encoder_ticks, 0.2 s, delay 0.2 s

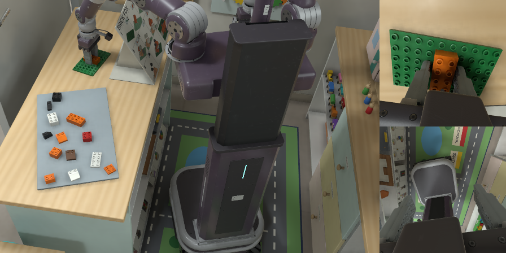R joints -14 22 32 119 0 7 15, 329 -120 959, 0 0 -100, 0 -100 0, 94. L joints 40 77 15 53 0 35 18, 441 508 803, 0 0 -100, 85 -53 0, 39. Torso joints 808. Base. Camera -1070 444 2065, 64 -17 -75, -18 -98 6
1884,2301,2409,3403,2044,2128,2215,94,2504,2927,2214,2655,2052,2443,2247,39,808,0,0,2048

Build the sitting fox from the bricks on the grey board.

1884,2301,2409,3404,2043,2127,2217,94,2542,2801,2261,2769,2052,2409,2210,39,808,0,0,2048
